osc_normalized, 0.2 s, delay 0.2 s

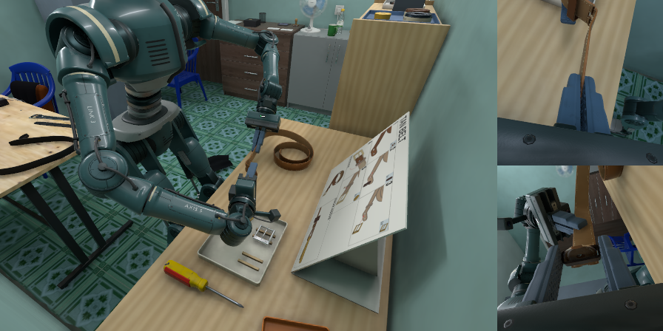R 449 -136 91, -18 98 -1, -1 -1 -100, 39. L 415 -24 95, 3 -76 -65, -100 -5 1, 3. Base. Camera 650 -655 568, -30 72 -63, 92 38 -1

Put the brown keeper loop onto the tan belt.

[-0.040, 0.016, -0.002, -0.003, 0.000, -0.111, 0.48, 0.000, 0.000, 0.000, 0.000, 0.000, 0.000, 1.00, 0.000, 0.000, 0.000]
